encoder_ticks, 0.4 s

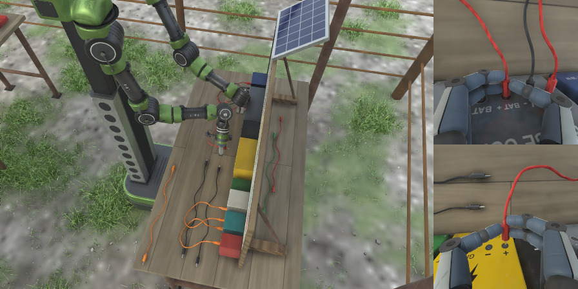R joints -16 5 84 -33 -97 -80, 484 -150 942, -1 10 -99, -8 99 10, 6, tips 0 -13 127, 12 9 130, -12 11 131. L joints -20 20 55 -46 -92 -69, 536 161 901, -1 16 -99, 7 98 16, 5, tips 0 12 127, 12 -9 130, -12 -11 131. Torso joints 838. Base. Camera 627 -995 2248, -11 55 -83, 98 21 0
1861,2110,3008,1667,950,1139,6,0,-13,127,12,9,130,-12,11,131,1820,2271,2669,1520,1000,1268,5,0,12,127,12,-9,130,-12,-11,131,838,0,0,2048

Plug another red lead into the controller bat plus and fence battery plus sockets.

1862,2115,3000,1668,952,1138,0,0,-6,124,12,2,127,-12,3,127,1828,2316,2601,1518,1025,1281,0,0,2,121,12,0,125,-12,0,125,838,0,0,2048
